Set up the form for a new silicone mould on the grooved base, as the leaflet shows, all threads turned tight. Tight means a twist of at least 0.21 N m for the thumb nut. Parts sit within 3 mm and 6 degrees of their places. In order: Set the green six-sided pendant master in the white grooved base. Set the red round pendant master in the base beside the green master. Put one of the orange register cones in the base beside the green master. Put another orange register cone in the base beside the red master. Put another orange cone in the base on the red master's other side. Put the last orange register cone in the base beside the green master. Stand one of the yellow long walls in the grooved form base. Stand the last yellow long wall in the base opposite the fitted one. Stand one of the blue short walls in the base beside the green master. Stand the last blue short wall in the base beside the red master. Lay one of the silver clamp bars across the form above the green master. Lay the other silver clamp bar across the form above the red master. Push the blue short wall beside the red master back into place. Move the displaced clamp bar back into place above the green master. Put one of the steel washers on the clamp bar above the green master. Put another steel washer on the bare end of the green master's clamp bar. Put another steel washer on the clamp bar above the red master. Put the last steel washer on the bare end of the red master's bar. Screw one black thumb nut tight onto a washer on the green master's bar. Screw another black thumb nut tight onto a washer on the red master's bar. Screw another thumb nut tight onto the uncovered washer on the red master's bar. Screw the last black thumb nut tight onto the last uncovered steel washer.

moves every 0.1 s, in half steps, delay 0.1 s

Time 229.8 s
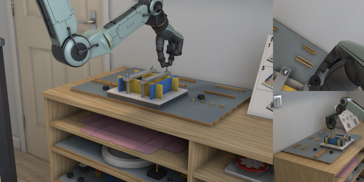C518 R533588622500600500569500572012t520534649i521576651m508554578r487551569e453558546

hold
hold
R501500498
R503504499
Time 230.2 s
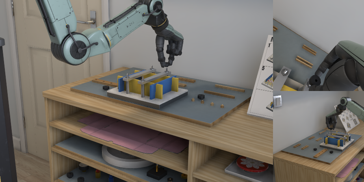C518 R533587622500600500569500572012t520534649i521576651m508554578r487551569e452558546

R502506501
R500508500
R500510500
R500510500
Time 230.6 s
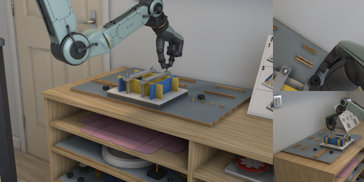C518 R534590622500600500569500572012t520534649i521576651m508554578r487551569e452558545

R500510500
R500510500
hold
hold
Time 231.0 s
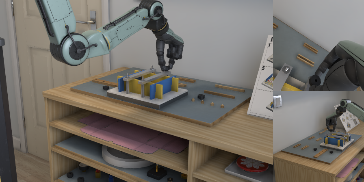C518 R534591622500600500569500572012t520534649i521576651m508554578r487551569e452558545

Rt501505499i501495499
Rt500502500i500498500
Rt500499500i500501500
hold
Rt500499500i500501500
Rt500499500i500501500
Rt500497500i499503500
Rt500496500i499503500
Rt500498500i499504500m500500502r500499502
Rt500501500i500502499m500501504r500498506
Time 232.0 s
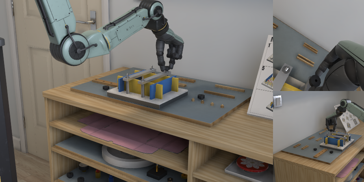C518 R534591622500600500569500572019t520529649i520580651m508554578r487551569e452558545

R494500498500498500500m500499508r500499507
R475500492500486500500t500502500r500499507
R458500487499476502500m500500503
R478500491497482501500i500498500m499500503r500500503
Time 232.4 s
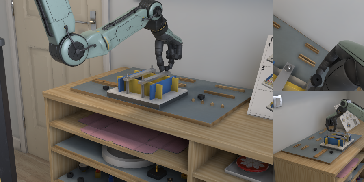C518 R531591621500600500566500575019t520530649i520583650m508553585r487549576e450559544

R506502494i501492499r500500501
R519502491i501489499
R522502484500500500500i501489499m500500501
R519502473i500489498m500500501
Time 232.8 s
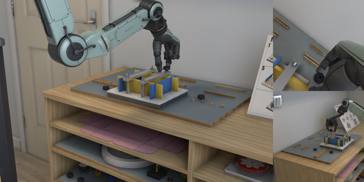C518 R531591620500600500559500581020t520531649i520587651m508553588r487549579e451558543

R517502474499498502500i500487498
R524502512499486502500i501486498
R532500552500476500500i501487498
R513500544500482500500
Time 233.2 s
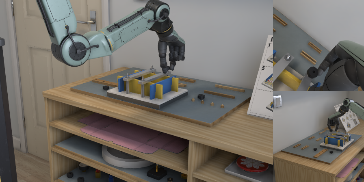C518 R536592620499600500553500585015t520531649i521576649m508553589r487549579e458556547

R489500515i499504501
R475498505i499507501
R472500510t504505500i499507501
R476500522t505505499
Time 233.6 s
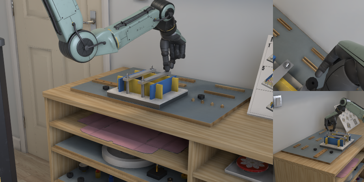C518 R535592624499600500548501588019t516527649i520578650m508553589r487549579e457556547

R483502522500498500500t506507499
R480500483500486500500
R476498444500476500500t503508499i500501500
R492498453500482500500t500502500r500500501
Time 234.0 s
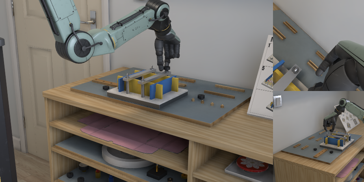C518 R530592623500600499541501591015t521533648i520580650m508553589r487549579e454558544

R513500485t498498500
R527502496
R533500489i499494499
R531502476i499493499
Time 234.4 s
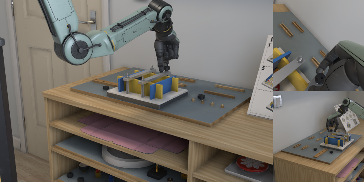C518 R532592620500600500536500593019t520532648i521586651m508553589r487549580e457557545

R522500476500500500500i499491498
R518500516500488500500
R515500559500476500500i500491498
R501500549500482500500i500497500m500500501
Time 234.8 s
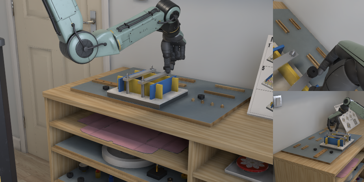C518 R537592620500600500530500596015t520532648i520579649m508553589r487549580e463554548

R486502512500494500500i500502501
R475500499
R470500501t504505500i500503500
R472502514
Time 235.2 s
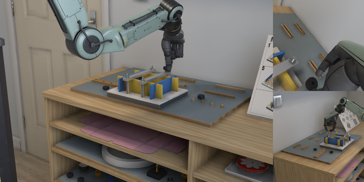C518 R534592624500600500524500597020t515527649i521580650m508553590r487549580e461555548

R476502516500498500500t506507500
R482502478500486500500t505509499
R490500440500476500500t503510499
R504498453502482501500t500503499
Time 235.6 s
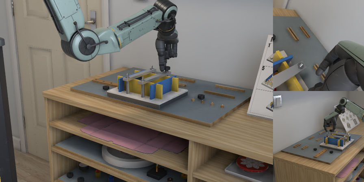C518 R529592622500600499516501599015t521533649i521581650m508553590r487549580e459556546

R516500488t498498500
R525502502i499496500
R532500498i499494500
R532502485i499493499
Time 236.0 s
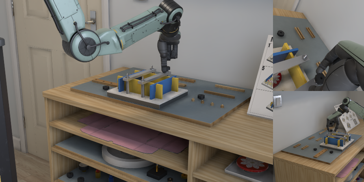C518 R532592619500600500510500599018t520532648i520586651m508553590r487549580e463555547

R529502482498500499500i500492499
R515500519498488499500i500491498
R500500561500476500500i501491498
R489500547500482500500i500497499
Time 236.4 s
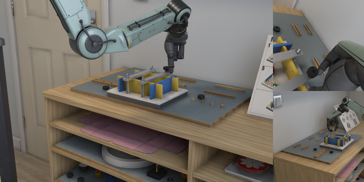C518 R537592622500600500504500600015t520532649i520579650m508553590r487549580e469551551

R483500507i500502500
R476500490i499503501
R471500493t504505500i499503501
R468500507t506505500
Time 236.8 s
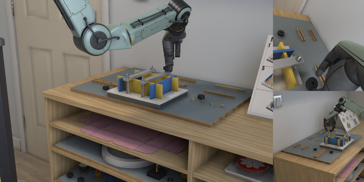C518 R534592624500600500498500600020t515527649i520580650m508553590r487549580e467552550

R474502511500498500500t506507499i500501500
R489502476500486500500t505509499
R507500439500476500500t503509499
R516500455499482502500t500502500
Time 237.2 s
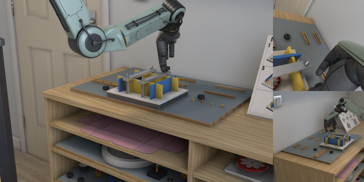C518 R529592623500600499493501600017t521531649i520581650m508553590r487549580e465553549

R519500491t499498500
R525500508t498497500i500496499
R532500504
R536500493i499494499
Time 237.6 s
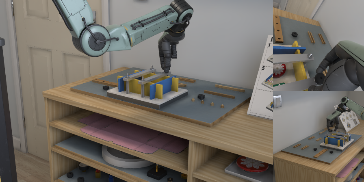C518 R533592619499600499484501599018t521532649i521586651m508553590r487549580e471551550

R530500491500500500500i499492499
R507500523500488500500i500490499
R484500558500476500500
R479500541501482498500i500497499
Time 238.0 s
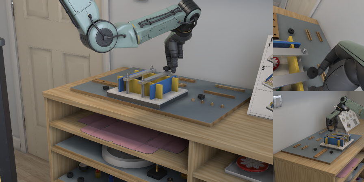C518 R537592623499600500478500597015t520531648i520579650m508553590r487549580e476547554

R482500503i499502500
R477500486i500503501
R473500487t503505500
R470502497t505506500i500502500
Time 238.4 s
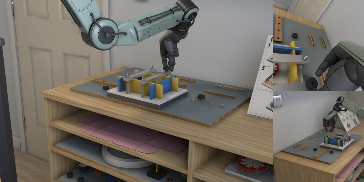C518 R533592624500600500472500596020t516527649i520580650m508553590r487549580e473549553

R472502502499498502500t505507500
R494502473499486502500t505510499
R522500444500476500500t503510498
R527500460500482500500t500503499
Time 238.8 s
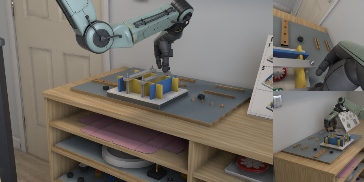C518 R530592620500600500465500594015t521533649i521581650m508553590r487549580e473549551

R520500496t499498500
R521500513t498496501
R529500513i499495499
R535502503i499493499
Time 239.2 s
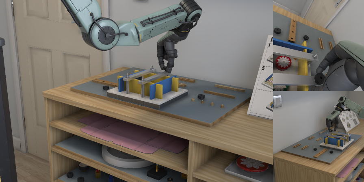C518 R533592619500600500459500591017t520533648i521586651m508553590r487549580e476547553

R531502495i499492499
R499500504500502500500i500490499
R465498516i501490499
R464500514i501492499
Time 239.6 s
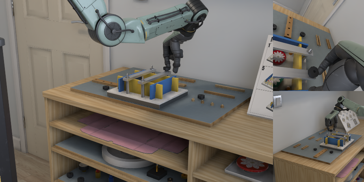C518 R537592621500600500460500592018t520531649i520583650m508553590r487549580e478546554

R484500505i500494499
Ri500498499
Ri499503500
Ri499505500
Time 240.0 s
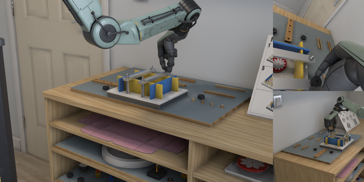C518 R533592622500600499460501592014t520531649i521576650m508553590r487549580e476547554

hold
R498500487500492500500
R497500461500478500500
R501500463500478500500
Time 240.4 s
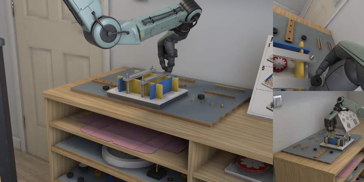C518 R533592620500600499455500589017t520531649i520582650m508553590r487549580e477547553

R507500492500488500500
R513500512i501492500
R522502517i501491499
R529500513i501490499
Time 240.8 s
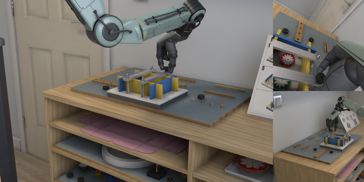C518 R534592619500600500448500585020t520531649i520587651m508553590r487549580e480544555

R535502503i500489499
R517502514500496500500i501488498
R478500541500488500500i501487498
R463498543500488500500i501491498
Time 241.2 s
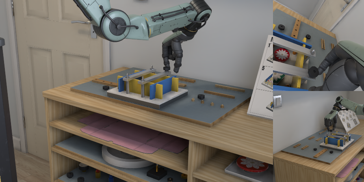C518 R538592621499600500447500585017t520531649i520582651m508553590r487549580e484541557

R473500512500494500500i499500500
R483500486500498500500i499505501
R481500479i499506501
R476502484t505505499
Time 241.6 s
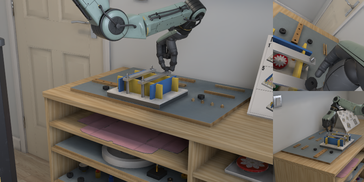C518 R533592625500600499442500581018t515528649i521577650m508553590r487549580e482542559

R469502492t506506499
R484500484t506507499
R519500460t504509498i500501500
R538500460t501505499
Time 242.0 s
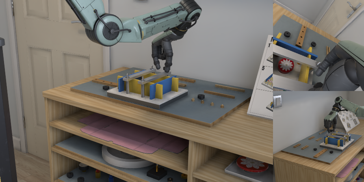C518 R529592621500600499442500581016t521532649i520580650m508553590r487549580e479545555

R528500490t499499500
R519500514t498497501
R521500521i499495499
R531502516i499493499
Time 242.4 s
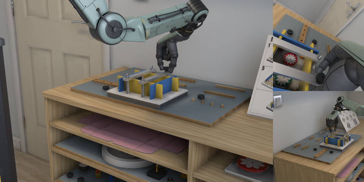C518 R533592618499600500441499581018t521533648i521586651m508553590r487549580e482543556

R536502505i499491499
R517500514i500490498
R477500539i501489498
R460500542i501492498
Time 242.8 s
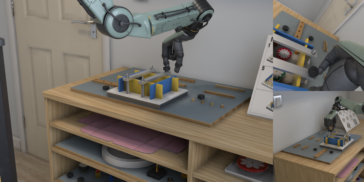C518 R538592622499600500442500581017t520531649i520580650m508553590r487549580e485540560

R471500512i499500500
R483500486i499503501
R481500479t502504499i499504501
R476500484t505505499
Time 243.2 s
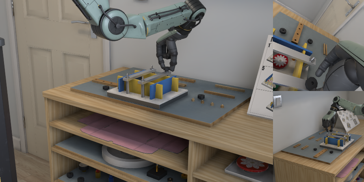C518 R533592625500600499442501581019t516528649i520578650m508553590r487549580e482542559

R468500494t505506499
R484500484t505507499i500501500
R520502458t504509499
R538502460t501505500
